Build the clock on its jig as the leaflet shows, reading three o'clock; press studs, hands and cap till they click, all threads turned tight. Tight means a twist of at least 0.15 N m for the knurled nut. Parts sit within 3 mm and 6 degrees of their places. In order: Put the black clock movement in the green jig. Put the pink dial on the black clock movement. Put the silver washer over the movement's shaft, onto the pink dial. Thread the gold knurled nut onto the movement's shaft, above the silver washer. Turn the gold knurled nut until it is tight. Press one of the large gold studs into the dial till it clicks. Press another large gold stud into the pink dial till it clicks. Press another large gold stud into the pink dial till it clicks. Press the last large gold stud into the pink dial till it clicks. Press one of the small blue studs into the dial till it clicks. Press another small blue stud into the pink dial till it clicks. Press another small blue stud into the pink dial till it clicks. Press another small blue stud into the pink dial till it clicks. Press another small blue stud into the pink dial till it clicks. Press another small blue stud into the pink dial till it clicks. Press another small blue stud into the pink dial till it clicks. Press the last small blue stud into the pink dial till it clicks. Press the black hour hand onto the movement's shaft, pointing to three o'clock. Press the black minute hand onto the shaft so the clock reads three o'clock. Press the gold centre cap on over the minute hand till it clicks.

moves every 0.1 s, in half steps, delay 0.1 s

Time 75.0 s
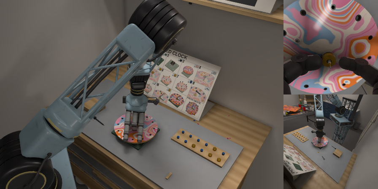C536 R498713478498599487489486402028t500473658i530622660m500524660r470624657e512560409

Rt500502500i500503497m500498500
Rt500505500m500495500
hold
Rt500499500m500495500
Rm500495500
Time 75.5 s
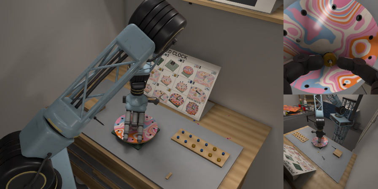C536 R498713479498599487488486402020t500476658i530621661m500520660r470624657e512560409

Rm500495500
Rt500501499m500499499
Rt500504498i500502498m500496497r500497503
R500500500500508500500t500504499i500500499r500493506
R500500500500530500500t500504499i500499501m500495498
R500500500500558500500r500496503
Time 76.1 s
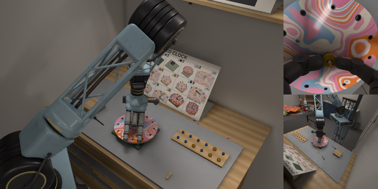C536 R498713478498599487487486402018t500476657i530619662m500517659r470622660e512560409

R500500500500586500500i500501499r500496503
R500500500500604500500r500496503
R502500501500612500500r500495503
R502500501500614500500i500498502e467470509
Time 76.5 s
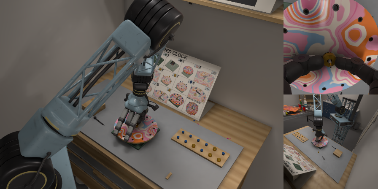C536 R498713478491599490436487424018t500476658i530618663m500517659r470616664e508557409

R503500499500614500500
R501502498500614500500
R501502498500614500500t500503499i500500499m500494498r500500501
R501502498500612500500i500500499m500493498r500498502
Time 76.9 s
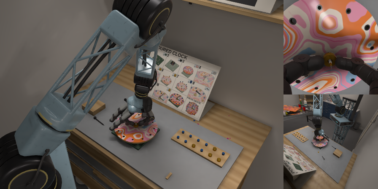C536 R498713479487599499401487495018t500477657i530616664m500518660r470612666e501551411

R501500498500612500500t500504499i500498502m500492497r500496503
R501502498500614500500t500504498i500492505m500491496
R501502498500614500500t500505498m500490496r500496502
R501502498500610500500i500494504m500489495r500495503
